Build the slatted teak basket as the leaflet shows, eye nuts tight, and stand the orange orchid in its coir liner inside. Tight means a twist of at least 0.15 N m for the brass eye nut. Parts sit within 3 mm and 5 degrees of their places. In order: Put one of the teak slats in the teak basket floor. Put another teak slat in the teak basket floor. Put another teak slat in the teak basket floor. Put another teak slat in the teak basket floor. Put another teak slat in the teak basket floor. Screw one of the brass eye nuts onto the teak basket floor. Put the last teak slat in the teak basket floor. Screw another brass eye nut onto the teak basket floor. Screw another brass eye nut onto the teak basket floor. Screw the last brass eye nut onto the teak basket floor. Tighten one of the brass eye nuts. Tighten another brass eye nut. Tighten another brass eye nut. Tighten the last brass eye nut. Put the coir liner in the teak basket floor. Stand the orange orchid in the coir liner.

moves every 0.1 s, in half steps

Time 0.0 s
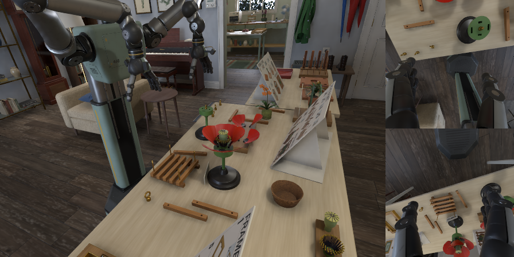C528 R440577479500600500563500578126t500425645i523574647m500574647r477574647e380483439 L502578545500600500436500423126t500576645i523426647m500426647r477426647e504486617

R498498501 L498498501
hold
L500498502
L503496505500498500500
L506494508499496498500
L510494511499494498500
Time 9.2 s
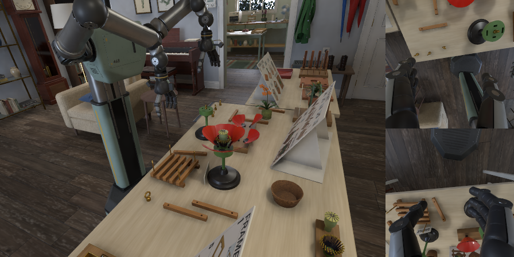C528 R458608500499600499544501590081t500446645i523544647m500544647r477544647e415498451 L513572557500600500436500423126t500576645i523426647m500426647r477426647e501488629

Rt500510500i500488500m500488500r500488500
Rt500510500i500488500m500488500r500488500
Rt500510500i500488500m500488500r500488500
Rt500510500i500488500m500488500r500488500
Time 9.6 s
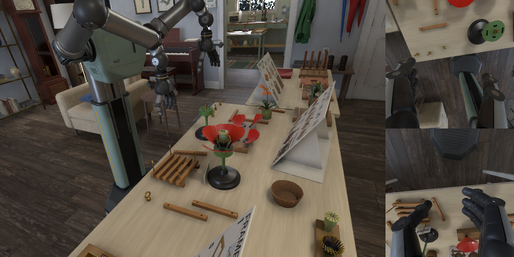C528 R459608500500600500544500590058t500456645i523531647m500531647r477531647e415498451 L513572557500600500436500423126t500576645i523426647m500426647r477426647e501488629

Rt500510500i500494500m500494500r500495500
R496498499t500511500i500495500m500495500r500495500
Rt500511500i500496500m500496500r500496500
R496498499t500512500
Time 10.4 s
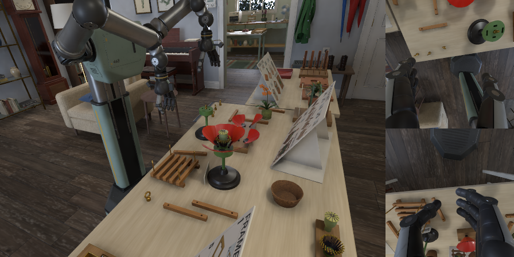C528 R458608500500600500544500590029t500474644i523521646m500521646r477521647e415498451 L513572557500600500436500423126t500576645i523426647m500426647r477426647e501488629

Rt500507498i500498499m500498499r500498499 B509491501
Rt500502500i500502500m500502500r500501499 B518481502
B528472503
Rr500503501 B535464504
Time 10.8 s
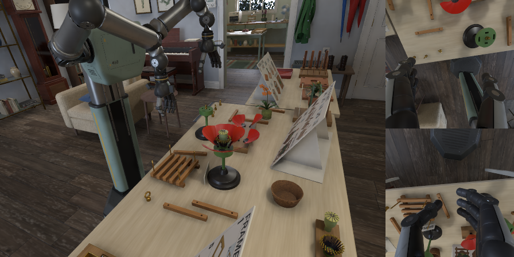C528 R460607488500600499544501590028t500476644i523522646m500522646r477522646e416498441 L514572546500600500437500423126t500576645i523426647m500426647r477426647e502488619

Rt500499501 B541458505
B543456505
B544455505
B542458505
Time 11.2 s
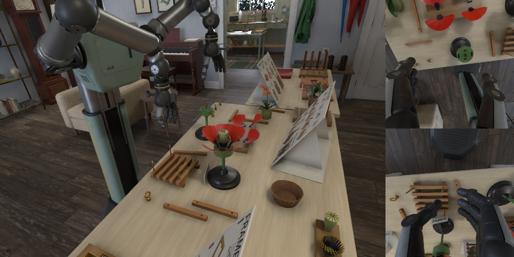C528 R464608462500600500542500591030t500475645i523523646m500523646r477524647e421498416 L517572521500600500438500422126t500576645i523426647m500426647r477426647e504488596

B538462504
B532468503
B523476502
B514486501
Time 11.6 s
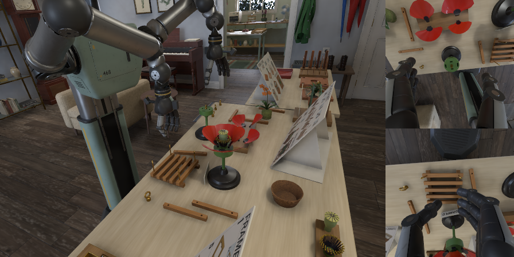C528 R466608444500600500542500591030t500475645i523523646m500523646r477523647e424498396 L519573504500600501439500421126t500576645i523426647m500426647r477426647e505488578

hold
hold
hold
hold
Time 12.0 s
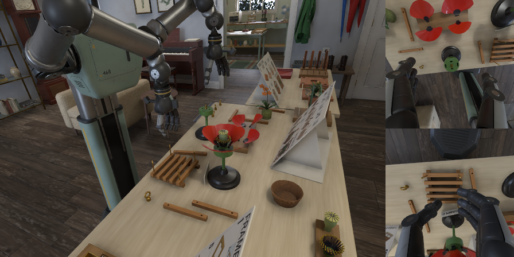C528 R466607446500600499541501591030t500475645i523523646m500523646r477523647e425498395 L519572505500600500439500421126t500576645i523426647m500426647r477426647e505488576

hold
hold
L497498497
hold
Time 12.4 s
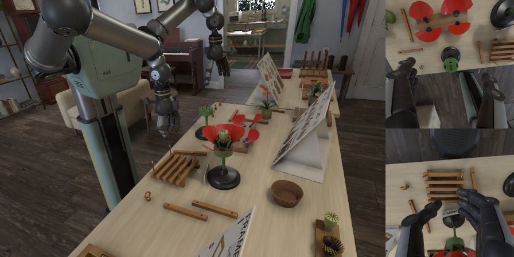C528 R466608444500600500542500591030t500475645i523523646m500523646r477523647e424498394 L520572504500600500438500421126t500576645i523426647m500426647r477426647e506488575

hold
hold
R503506507500498500500
R513516515500496500500
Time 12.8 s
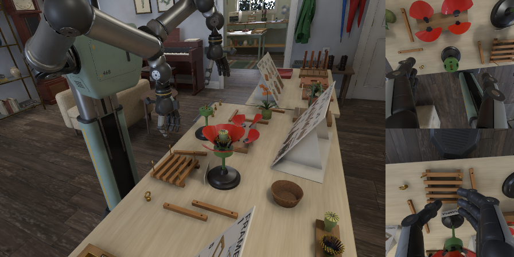C528 R467609446500600500541501591030t500475645i523523646m500523646r477523647e425498395 L520572504500600500439500421126t500576645i523426647m500426647r477426647e506488575

R525530533500490500500
R537542550500486500500
R545554562500484500500
R548560565500482500500e560544568
